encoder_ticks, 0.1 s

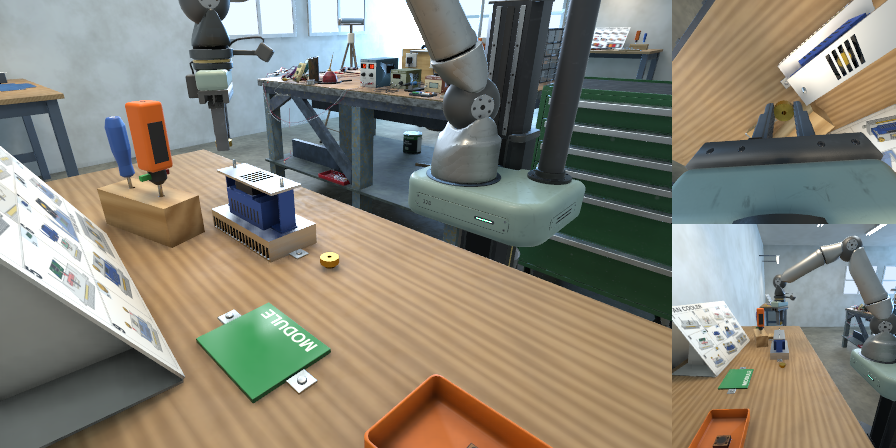R joints 34 24 16 94 -7 62 -163, 524 -198 146, 0 0 -100, 56 83 0, 27. Torso joints 502. Base. Camera 875 474 321, -61 -67 -42, -73 68 -2
2436,2324,2225,3121,1967,2756,197,27,502,0,0,2048

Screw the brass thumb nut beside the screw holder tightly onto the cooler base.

2482,2317,2314,3112,1935,2787,82,0,502,0,0,2048
